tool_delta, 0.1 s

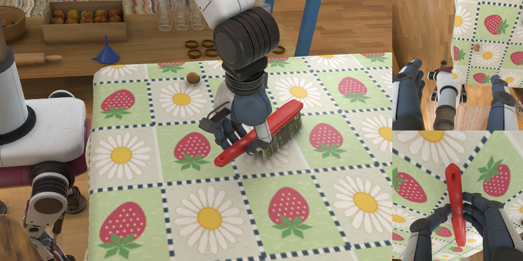R 106 508 588, 10 98 16, -75 -3 66, 16, tips 0 -18 144, 23 15 146, 0 16 147, -23 16 146. L -25 333 980, 0 100 0, 16 0 -99, 126, tips 0 76 145, 23 -74 147, 0 -74 147, -23 -74 147. Camera 581, 3 63 77, 100 -4 0

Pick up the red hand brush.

R501539500500499500485t500520491i500489497m500488495r500489496 L500500499500500500500
